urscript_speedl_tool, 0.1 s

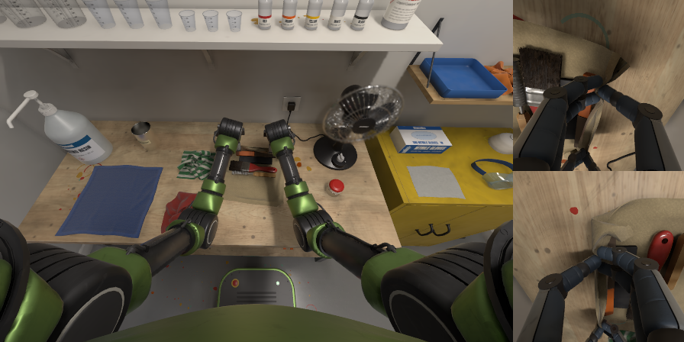R 76 724 574, 0 99 12, -4 12 -99, 0, tips 0 -5 142, 12 7 145, -12 5 144. L -92 724 585, 0 99 12, -3 -12 99, 0, tips 0 8 142, 12 -3 145, -12 -4 143. Base. Head 0 58. Camera 1677, 0 85 53, 100 0 0

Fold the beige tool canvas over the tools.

speedl(in_tool([-0.006, -0.086, 0.034, 0.11, 0.00, 0.00]), a=5) # right
rq_move(255) # right
set_thumb([0.000, 0.000, 0.000]) # right
set_index([0.000, 0.000, 0.000]) # right
set_middle([0.000, 0.000, 0.000]) # right
speedl(in_tool([-0.005, 0.082, 0.028, -0.12, 0.00, 0.00]), a=5) # left
rq_move(255) # left
set_thumb([0.000, 0.000, 0.000]) # left
set_index([0.000, 0.000, 0.000]) # left
set_middle([0.000, 0.000, 0.000]) # left
set_base([0.000, 0.000, 0.00])
set_head([0.00, 0.00])
